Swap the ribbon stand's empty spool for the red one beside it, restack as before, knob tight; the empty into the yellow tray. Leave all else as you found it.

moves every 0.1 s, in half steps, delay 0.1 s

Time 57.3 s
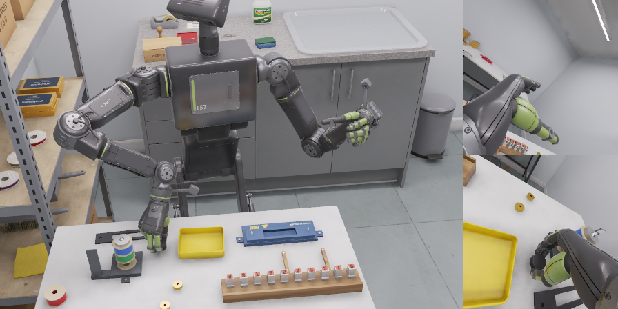C535 R436786538500600500466500406029t515524624i524567625m507567626r490543556l478541551e378701568 L565700561409491459458529586096t515512623i521394624m504394625r487393622l472396602e568768643

R498498501
hold
hold
hold
R498498501
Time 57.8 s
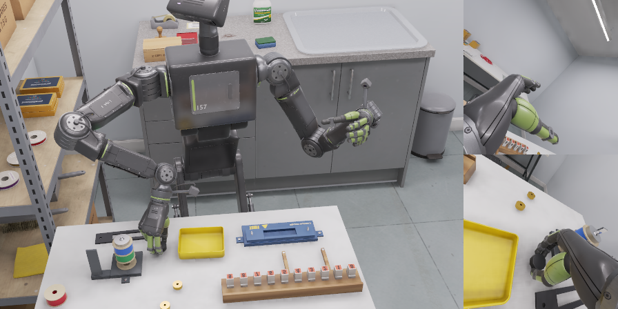C535 R436788538500600500466500406029t515524624i524567625m507567626r490543556l478541551e378702568 L565700561409491459458529586096t515512623i521394624m504394625r487393622l472396602e568768643

R497498499
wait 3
Rt501507499i499497499m500497499
Rt501500500i500499500m500499500
Rt500498500i500502500m500502500
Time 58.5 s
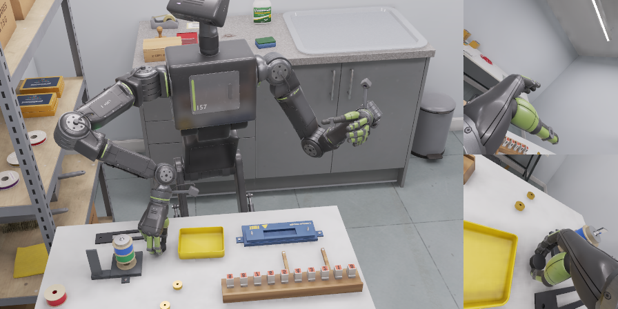C535 R436788538500600500466500406029t515523625i524567625m506568626r490543556l478541551e378701568 L565700561409491459458529586096t515512623i521394624m504394625r487393622l472396602e568768643

R499492503t500496500i500504500m500504500
R499470503t500491500i500511500m500512500r500499502l500499501
R498442501t500480499i500522499m500522499r500498504l501497503
R496416500499504498500t500483500i500519500r500499503l501498505
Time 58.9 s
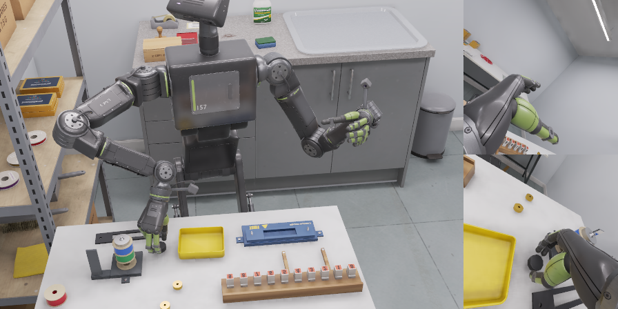C535 R435784538500600500466500406045t515516625i524576626m506577626r490542557l478541552e377700569 L565700561409491459458529586096t515512623i521394624m504394625r487393622l472396602e568768643

R492400502499508494500r500499506
R482396504496516490500t500497500m500503500l500500502
R472402503495522489500r500499505l500500502
R467422504494528487500r500500502e466472537
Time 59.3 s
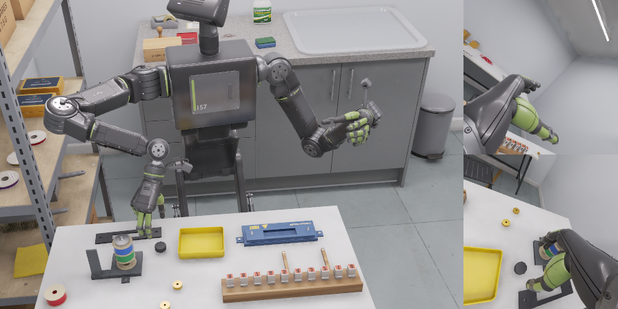C535 R433763538505600498458500409075t515502625i524591626m507592625r490541564l479539556e370692574 L565700561409491459458529586096t515512623i521394624m504394625r487393622l472396602e568768643

R463442504492532486500r500500502l500500502
R461462505489532486500
R462476507489532486500l501500502
R462486507489532486500
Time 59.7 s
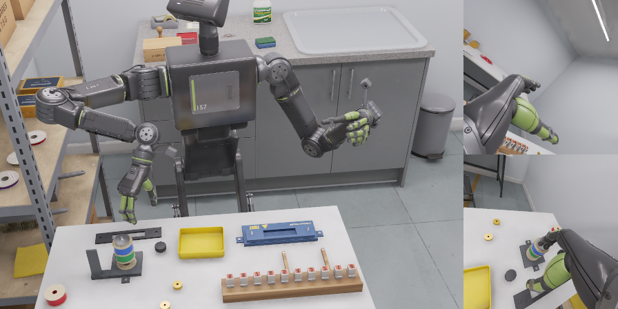C535 R425752538514598489439500421075t515502624i524591626m507592625r490540566l478539558e362688583 L565700561409491459458529586096t515512623i521394624m504394625r487393622l472396602e568768643

R463494504487532487500l500500501
R464502503487532490500
R466508502487532490500
R467516499487532490500
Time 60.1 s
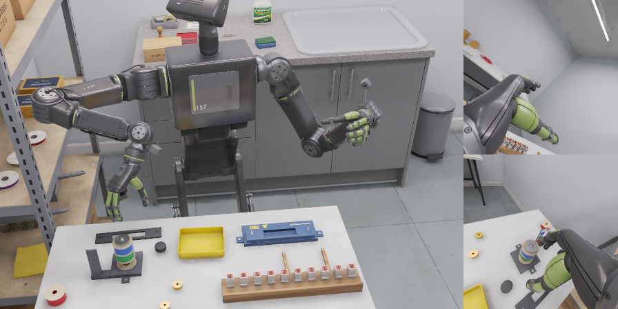C535 R417751538519595476422500438075t515502624i524591626m507592625r490540566l478539560e357691589 L565700561409491459458529586096t515512623i521394624m504394625r487393622l472396602e568768643

R468526494485532491500
R472544482484532493500
R479562470484530493500
R489576460488522496500e530520458
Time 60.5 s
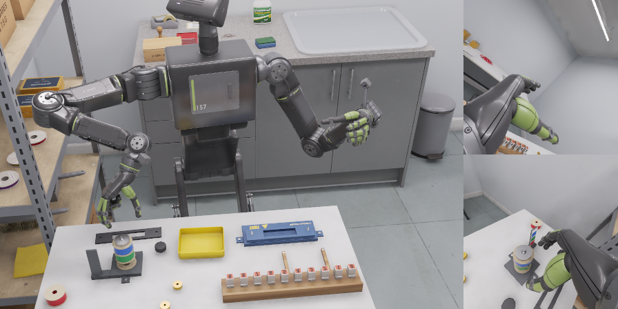C535 R412757536518591463410500456075t515502624i524591626m507592625r490540566l478539560e357695589 L565700561409491459458529586096t515512623i521394624m504394625r487393622l472396602e568768643

R499582456492516498500
R506570461494508499500
R507550472
R504524488
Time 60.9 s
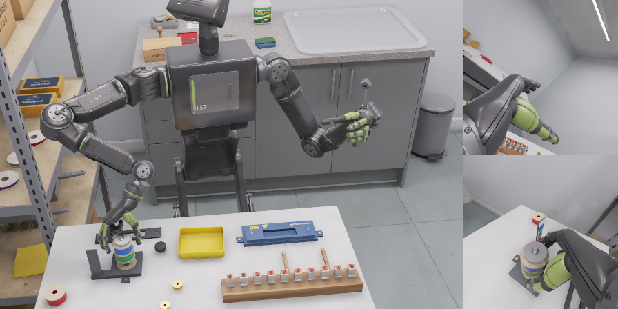C535 R411775525516588454405500468075t515502624i524591626m507592625r490540566l478539560e364701580 L565700561409491459458529586096t515512623i521394624m504394625r487393622l472396602e568768643

hold
hold
hold
R500498500
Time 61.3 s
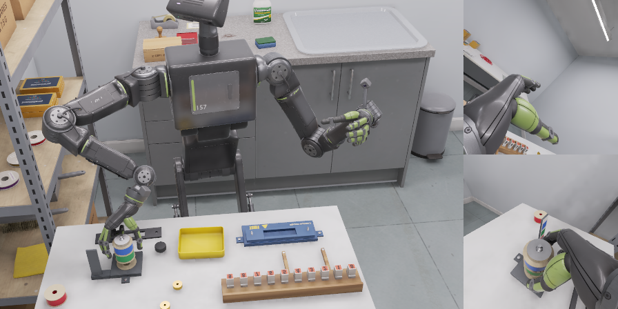C535 R411777524516588454405500467075t515502624i524591626m507592625r490540566l478539560e365702579 L565700561409491459458529586096t515512623i521394624m504394625r487393622l472396602e568768643

R500498500500502500500
R500498500t500505500i500496500m500495500
R499500498500500500500
R499500498i500496500m500495500
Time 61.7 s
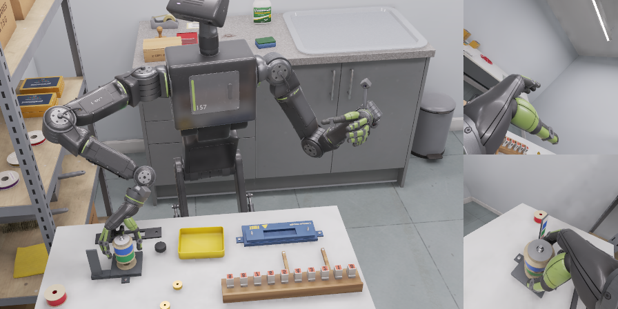C535 R411777524515588454405500468070t515505624i524589626m507589625r490540566l478539560e366702578 L565700561409491459458529586096t515512623i521394624m504394625r487393622l472396602e568768643

Rt500504500i500496500m500495500
Rt500504500i500495500m500495500
Rt500504500i500495500m500495500
Rt500504500i500495500m500495500
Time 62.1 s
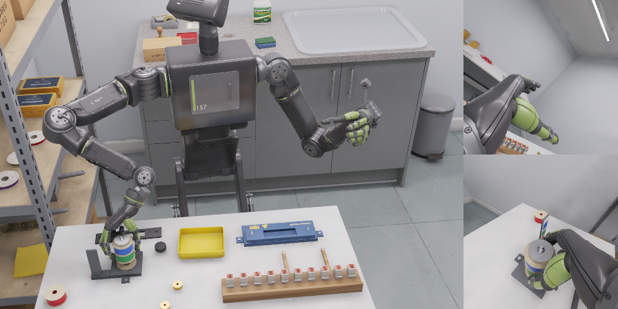C535 R411777524515588454405500468059t515509624i524584625m506583625r490540566l478539560e366702578 L565700561409491459458529586096t515512623i521394624m504394625r487393622l472396602e568768643

Rt500504500i500495500m500495500
Rt500504500i500495500m500499500
Rt500502500i500499500m500499500
Rt501509499i499497499m500496499r500500498l501501499
Rt501516498i499494499m500492498r500500497l501500497
Rt501518498i499492499m500491498r500500497l501500497
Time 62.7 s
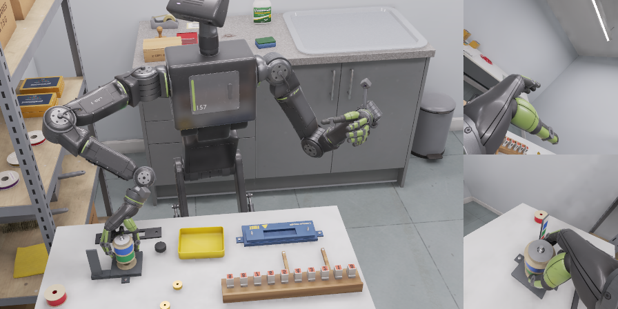C535 R411777524515588454405500468053t515512624i524580625m507580625r490540566l479539559e366702578 L565700561409491459458529586096t515512623i521394624m504394625r487393622l472396602e568768643

R500496500t501518498i500490499m500490498r500500497l501500497
R500484500r500500497
R501464502r500500497l500500498
R499446503i499491499r500500497l500500498
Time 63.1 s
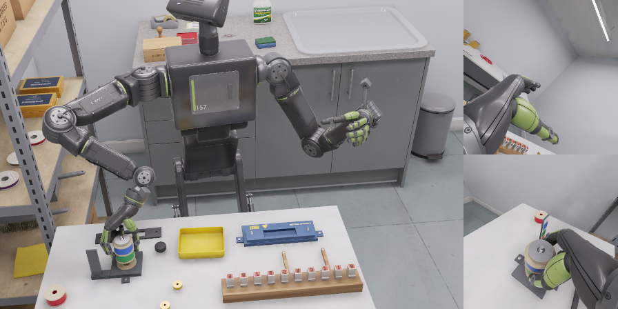C535 R411776523515588454405500468051t515513624i524579625m507579625r490540562l479539556e366702578 L565700561409491459458529586096t515512623i521394624m504394625r487393622l472396602e568768643

R499434503
R501436502r500501497l500501498
R501448502
R501462502
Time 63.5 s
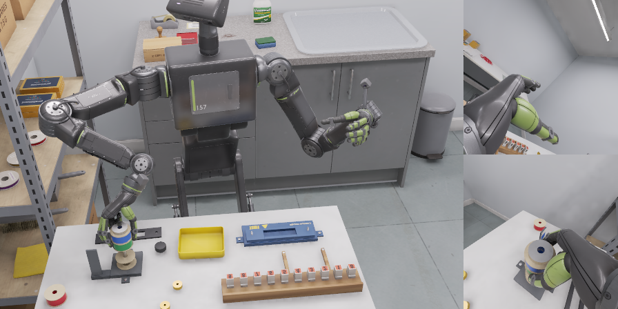C535 R411764524515588454405500468051t515513624i524579625m507579625r491540559l479540553e363697581 L565700561409491459458529586096t515512623i521394624m504394625r487393622l472396602e568768643

R501470502r499501499l500501499e499486503
R497468502e497486507
R490460504e486482516
R475464509m499491498r500501499l500501499e476488529
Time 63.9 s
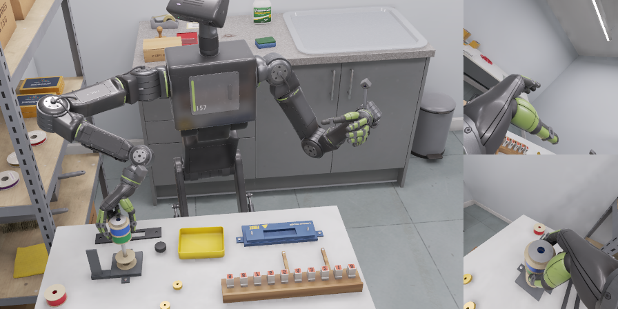C535 R411758523515588454405500468051t515513624i524578625m507579625r490541557l479541552e362695583 L565700561409491459458529586096t515512623i521394624m504394625r487393622l472396602e568769643

R452484513
R429510518
R415530522
R411548524
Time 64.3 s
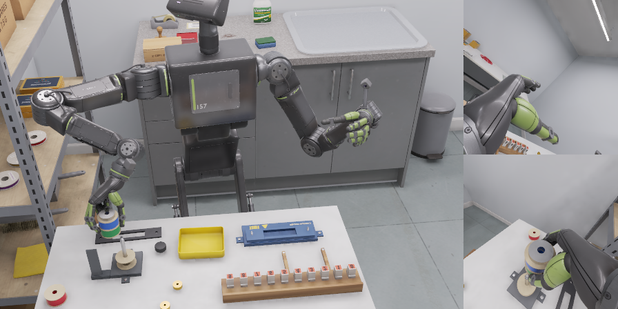C535 R402754525515588454405500468051t515513624i524579625m506579625r490542556l478542551e355695592 L565700561409491459458529586096t515512623i521394624m504394625r487393622l472396602e567768644

R415560522
R427572519
R444584516
R462584511
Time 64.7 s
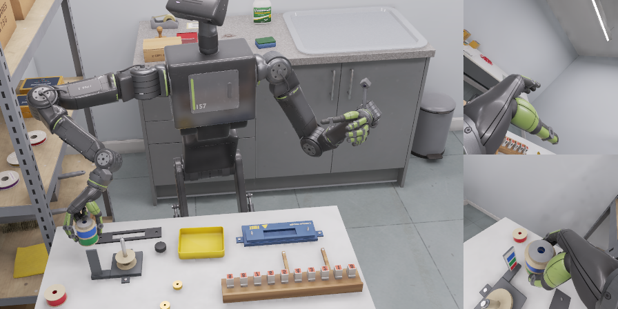C535 R384768529516588454405500468051t515513624i524579625m506579625r490542556l478542551e347700607 L565700561409491459458529586096t515512623i521394624m504394625r487393622l472396602e567768643

R481576507
R493558504e510516478
R498540504e508518486
R499522503
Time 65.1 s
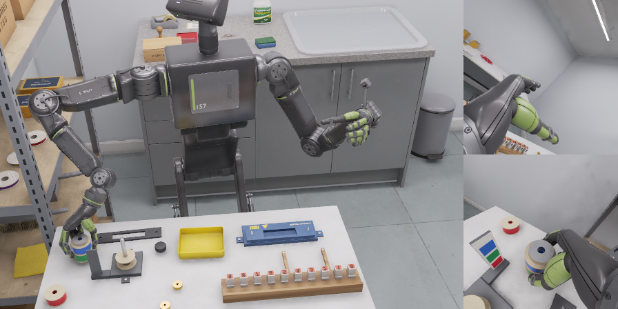C535 R378785531516588454405500468051t515513624i524579625m506579625r490542556l478542551e348703605 L565700561409491459458529586096t515512623i521394624m504394625r487393622l472396602e567768643

R502506503
hold
hold
R501496502
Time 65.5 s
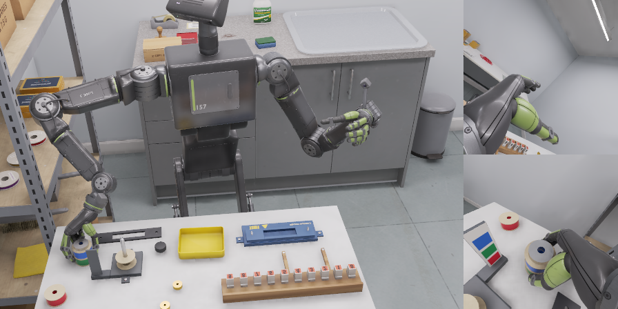C535 R378788531516587454405500468051t515513624i524579625m506579625r490542556l478542551e349704604 L565700561409491459458529586096t515512623i521394624m504394625r487393622l472396602e568768643

hold
hold
R502496503
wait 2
Rt501514499i499493500m500493499
R501496502t500505500i500498500m500498500
Rt500499500i500501500m500501500
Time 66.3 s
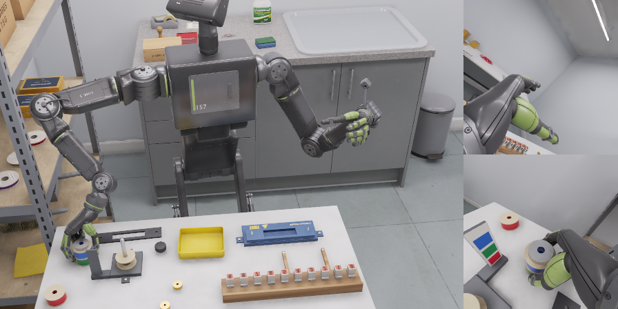C535 R378788531516588454405500468052t515512625i524579626m506579625r490542556l478542551e349704604 L565700561409491459458529586096t515512623i521394624m504394625r487393622l472396602e568768643

R501494502500498500500t500497500i500503500m500503500
Rt500495500i500505500m500505500
R500492504t500489500i500512500m500511500r500500503l500498504
R497476518t500492500i500510500r500499504l500499503
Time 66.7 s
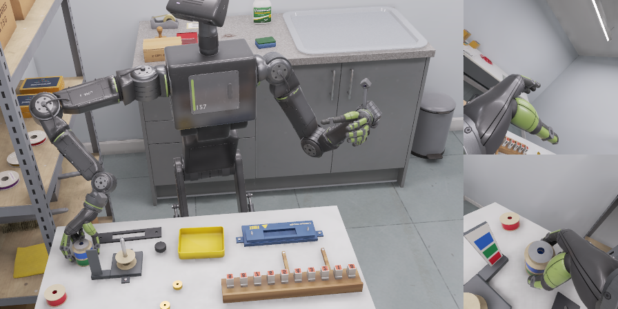C535 R378787531516588454406500467061t515508625i524583626m506583625r490542556l478542551e349704604 L565700561409491459458529586096t515512623i521394624m504394625r487393622l472396602e568768643

R492452533t500496500r500500505l501498505
R498428546i500501500r500499505l500500503
R509416546500502500500r500500503l500500503
R537424522r500500502l500500502
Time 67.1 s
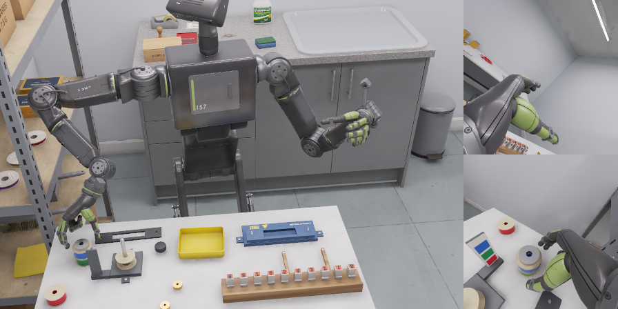C535 R378776538516588454405500467075t514502625i524592626m506591625r490541563l478540556e345702614 L565700561409491459458529586096t515512623i521394624m504394625r487393622l472396602e568768643

R566446492r500500502
R586470464l501500501
R592490448l501500501
R594506442r500499501e557496376
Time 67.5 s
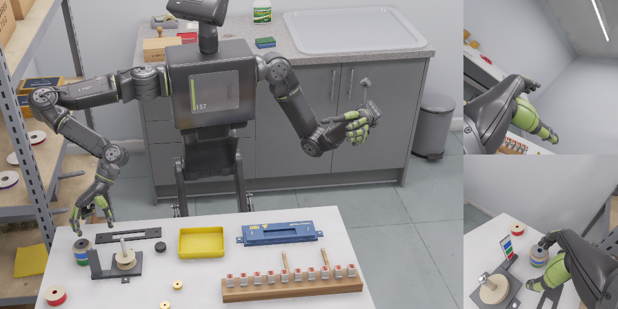C535 R392766535515588454405500468075t514502625i524591626m506591625r490541565l478540558e347702608 L565700561409491459458529586096t515512623i521394624m504394625r487393622l472396602e568768643

R590520447l500499501e566504386
R572546460r500499501e564516409
R554572474
R528572485500500500500
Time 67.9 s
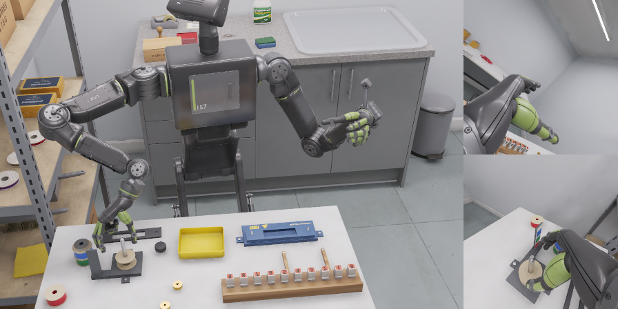C535 R409774525515588455405500468075t514502625i524591626m506591625r490540566l478539559e360703584 L565700561409491459458529586096t515512623i521394624m504394625r487393622l472396602e568768643

R511558495
R501532502
hold
hold
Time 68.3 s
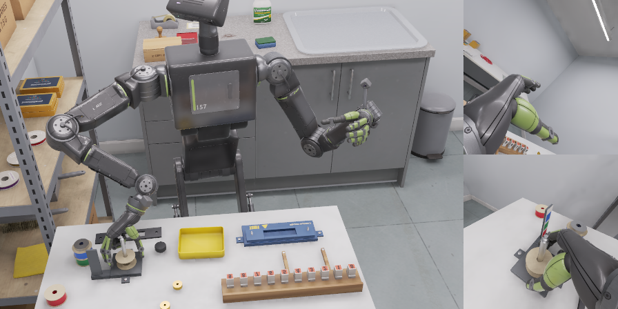C535 R412784523515588455405500468075t514502625i524591626m506591625r490540566l478539559e367709578 L565700561409491459458529586096t515512623i521394624m504394625r487393622l472396602e567768643

hold
Rt501504500i500495500m500494500
Rt501510500i500489500m500488500
Rt500510500i500489500m500488500
Rt500510500i500491500m500495500
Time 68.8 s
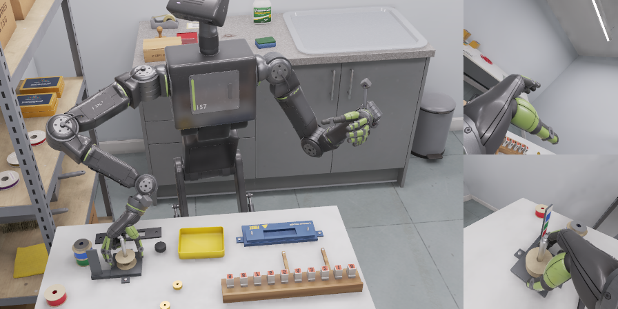C535 R412784523515588455405500468070t515504625i524588626m506588625r490540566l478539559e367709578 L565700561409491459458529586096t515512623i521394624m504394625r487393622l472396602e567768643

Rt500507500m500496500
Rt500503499i500497499m500496499
Rt500502500i500499500m500498500
Rt500506499i500496499m500497499r500500499
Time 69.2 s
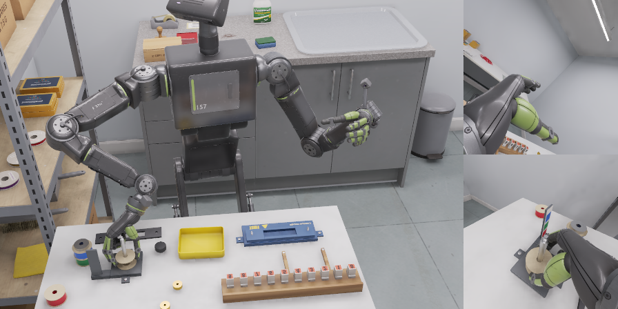C535 R412784523515588455405500468047t515516625i524577625m506577625r490540566l478539559e367709578 L565700561409491459458529586096t515512623i521394624m504394625r487393622l472396602e567768643

Rt501511498i499494499m500495499r500500497l501500497
Rt500509499i499493499
Rt500504500i500495500m500497500r500500497
Rt500501500i500496500r500500497l501501497
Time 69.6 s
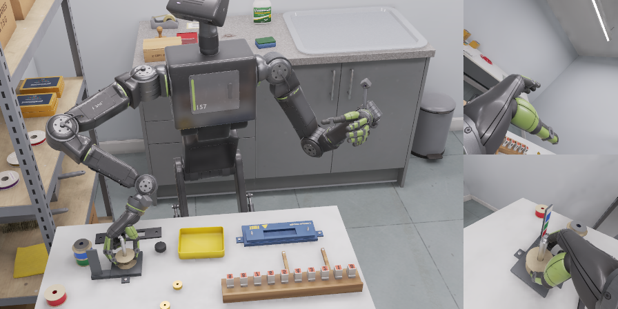C535 R412784523515588455405500468037t515522623i523574625m506573624r490540564l479539557e367709578 L565700561409491459458529586096t515512623i521394624m504394625r487393622l472396602e567768643

Rt501499500i500497500m500501501r500500497
R501494502m500502501r500501498l500501499
R501472502t501499500i500498500r500501500
R501446502r500501501l500500501
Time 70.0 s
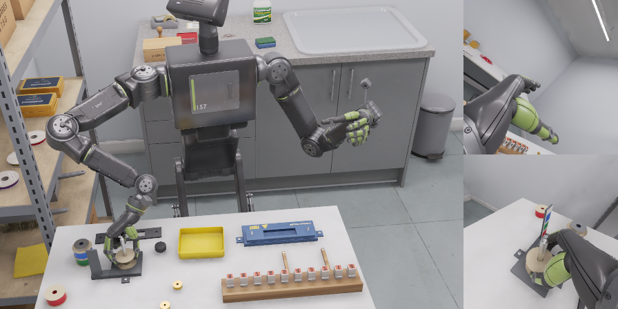C535 R412784523515588455405500468039t515520624i524574625m506572625r490540560l479540554e367709578 L565700561409491459458529586096t515512623i521394624m504394625r487393622l472396602e567768643

R501426502t501499500m500502500r500500502l500500502
R501418502
R501416502i500498500r500500502l500499502
R503418501
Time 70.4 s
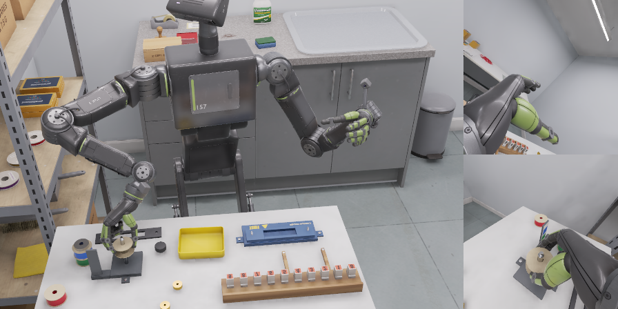C535 R412770523515588455405500468041t515518624i524574625m506574625r490541562l479540556e363703581 L565700561409491459458529586096t515512623i521394624m504394625r487393622l472396602e567768643

R508422502e496468505 Le500502500
R518432506500498500500r500500501l500500501
R546462514500496500500i500503499m500502500
R575496522500492500500i500499499m500499500
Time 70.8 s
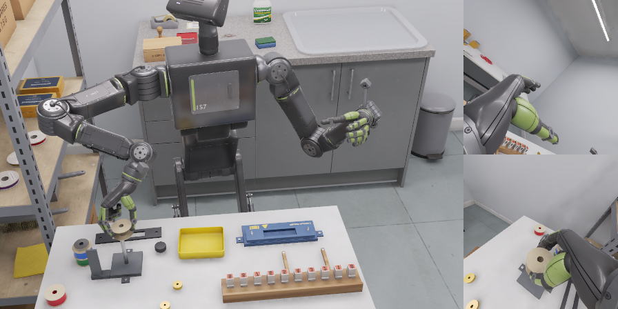C535 R413754524516588455405500467041t516518624i524573626m506575625r491541564l479539558e362697582 L565700561409491459458529586096t515512623i521394624m504394625r487393622l472396602e567768643

R589524527500490500500i500503500m500501500
R593538530500490500500t499500500
R593546530500490500500e583520440
R593548530500490500500e593506441
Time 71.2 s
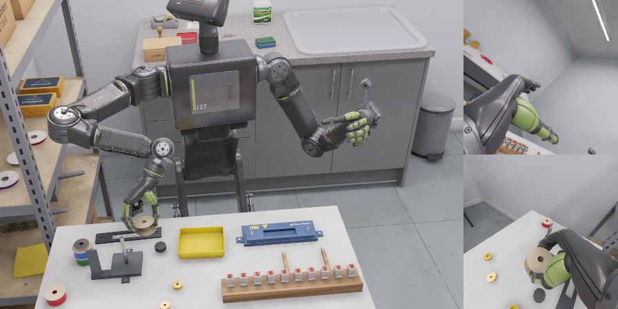C535 R431758529518588456408500461043t515518624i524576625m506576625r491541564l478539558e374699571 L565700561409491459458529586096t515512623i521394624m504394625r487393622l472396602e568768643

R593548530500490500500e600502445
R592546531500490500500e601506454
R591546529500492500500e602516463
R588544528501492497500e605512473
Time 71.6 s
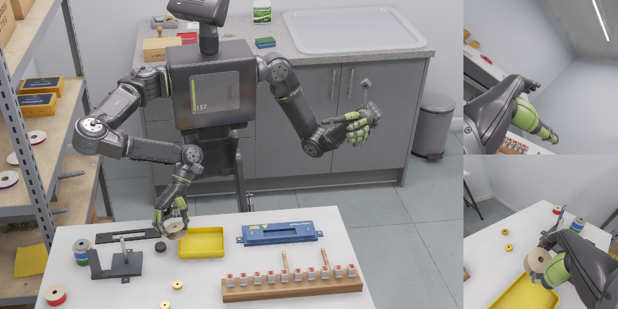C535 R449767534521588457410499455044t515518624i524576625m506576625r491541564l478539558e395701559 L565700561409491459458529586096t515512623i521394624m504394625r487393622l472396602e568768643

R573538523502492499500e588512483
R553524517500494500500
R525514510
R506504506
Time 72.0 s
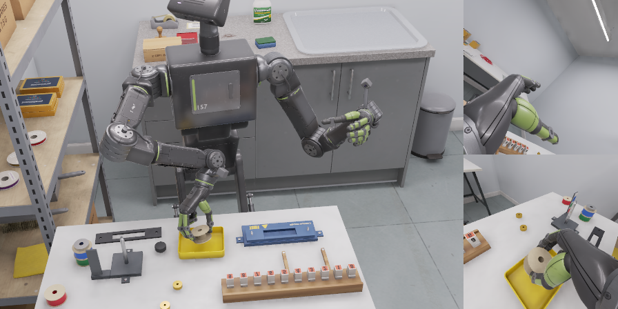C535 R468777539523588459413500450044t515518624i524576625m506576625r491541564l478539558e414704555 L566700561409491459458529586096t515512623i521394624m504394625r487393622l472396602e567768643

hold
hold
R497498499
hold
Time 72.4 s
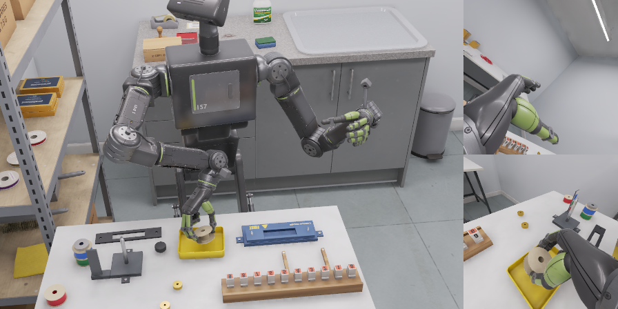C535 R469777540524588459413500450044t515518624i524576625m506576625r491541564l478539558e415705555 L565700561409491459458529586096t515512623i521394624m504394625r487393622l472396602e567768643

R495506503
R489520509
R487532510
R491538508
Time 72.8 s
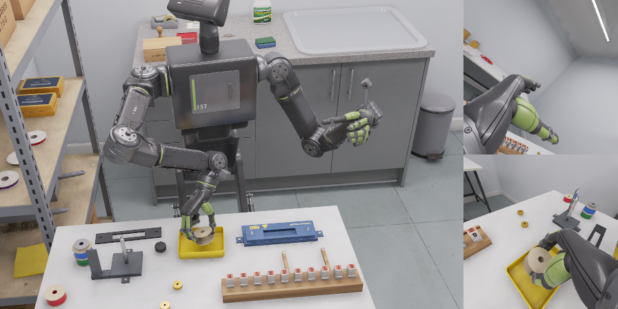C535 R468779540524588459413500450044t515518624i524576625m506576625r491541564l478539558e415706555 L566700561409490459458529586096t515512623i521394624m504394625r487393622l472396602e567768643

R496534505
R498526504
R498514501
Rr500500501
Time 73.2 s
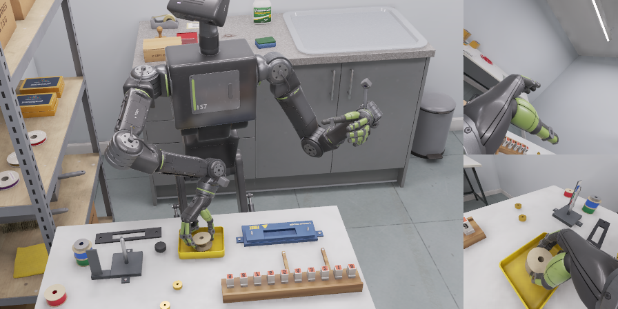C535 R467787541524588459413500450044t515518624i524576625m506576625r491541564l478539558e415711556 L566700561409491459458529586096t515512623i521394624m504394625r487393622l472396602e567768643

hold
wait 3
R497498502
hold
hold
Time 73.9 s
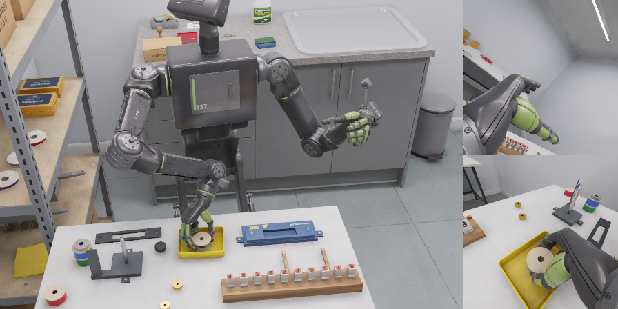C535 R467788541524588459413500450044t515518624i524576625m506576625r491541565l478539558e415712556 L566700561409491459458529586096t515512623i521394624m504394625r487393622l472396602e567768643

hold
Rt500498500i500501500m500502500
Rt500493501i500507501m500507501l501500501
R497498499500498500500t500487500i500513500m500513500r500499501
Rt500487500i500513500m500513500l500500501
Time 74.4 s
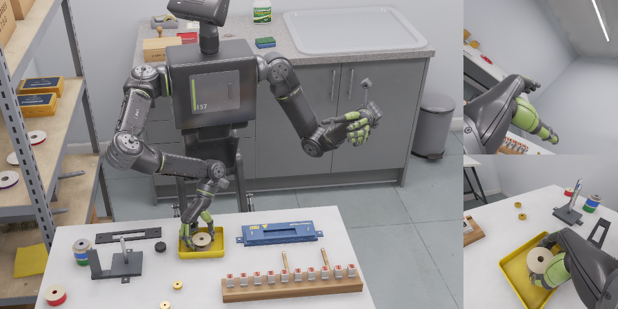C535 R467788541524588459413500450053t515513624i524581626m506580625r491541565l479539559e415712556 L566700561409491459458529586096t515512623i521394624m504394625r487393622l472396602e567768643

R497496502m500510500
Rm500504500
hold
R498494504m500499500
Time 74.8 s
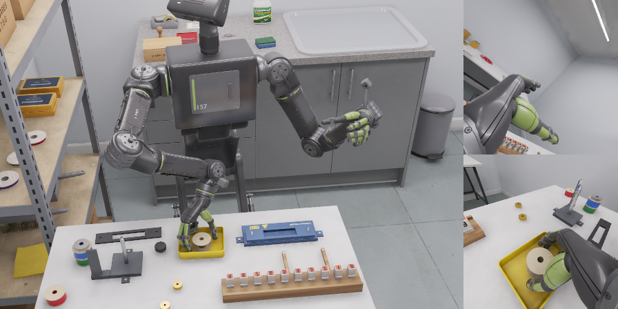C535 R467787541524588459414500449074t515503624i524591626m506592625r491540566l479539559e415711556 L566700561409491459458529586096t515512623i521394624m504394625r487393622l472396602e567768643

R489476516
R477456528
R460436539
R445426541499502498500e466438502
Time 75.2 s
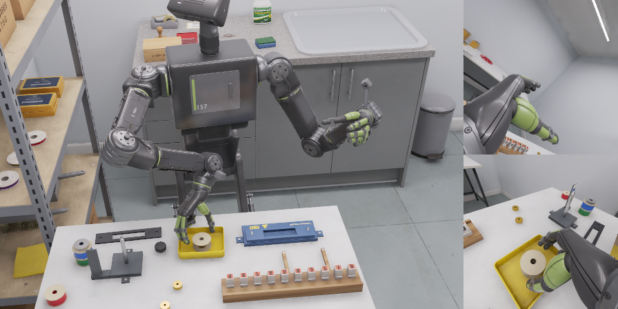C535 R464781545524588459414500449074t515502624i524591626m506591625r491540566l479539559e413709556 L566700561409491459458529586096t515512623i521394624m504394625r487393622l472396602e567768643

R427432531499504498500e448428506 Le503500498
R414446513500506500500
R402466490500508500500
R398484471500508500500e384480548
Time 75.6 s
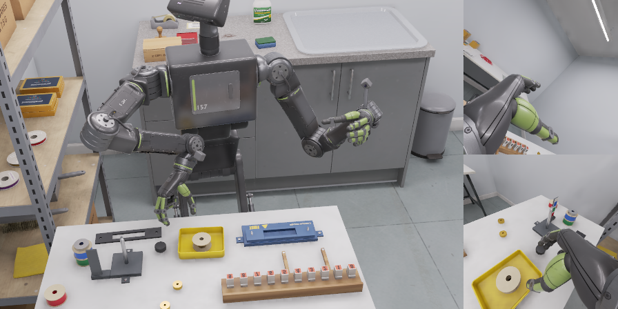C535 R448768550523588458412500452074t514502624i524591626m506591625r491540566l479539559e400696558 L566700561409490459458529586096t515512623i521394624m504394625r487393622l472396602e568768643

R398494464498506501500e386492559
R399498461497506499500e394490568
R400500460497506499500e397502577
R400498460500506500500e398522591
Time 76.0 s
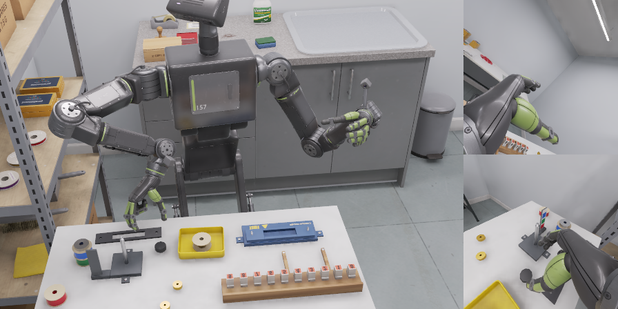C535 R426767541522587456410500456074t515502624i524591626m506591625r491540566l479539559e376692570 L565700561409491459458529586096t515512623i521394624m504394625r487393622l472396602e568768643

R399498461498508501500e410536595
R398500460497508499500
R400498460497506499500
R400496460497506499500
